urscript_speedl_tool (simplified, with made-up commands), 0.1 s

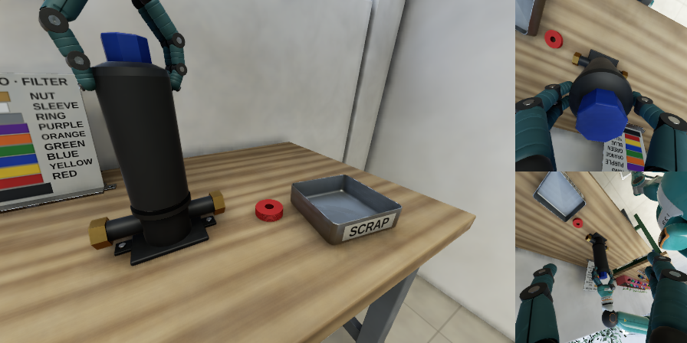R 204 -167 210, -57 82 4, -22 -11 -97, 126, tips 0 -75 146, 12 74 147, -12 74 147. L -159 -8 279, 0 100 -1, -69 -1 -72, 79, tips 0 49 145, 12 -47 147, -12 -48 147. Base. Head -12 24. Camera 253, 0 41 91, 100 0 0

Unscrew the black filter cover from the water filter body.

right: speedl(in_tool([0.000, 0.000, 0.000, 0.00, 0.00, 0.00]), a=5)
right: rq_move(0)
right: set_thumb([0.000, 0.000, 0.000])
right: set_index([0.000, 0.000, 0.000])
right: set_middle([0.000, 0.000, 0.000])
left: speedl(in_tool([0.006, 0.003, -0.001, 0.05, 0.02, 0.09]), a=5)
left: rq_move(88)
left: set_thumb([0.000, 0.020, -0.001])
left: set_index([0.000, -0.024, 0.002])
left: set_middle([0.000, -0.023, 0.001])
set_base([0.000, 0.000, 0.00])
set_head([0.00, 0.00])
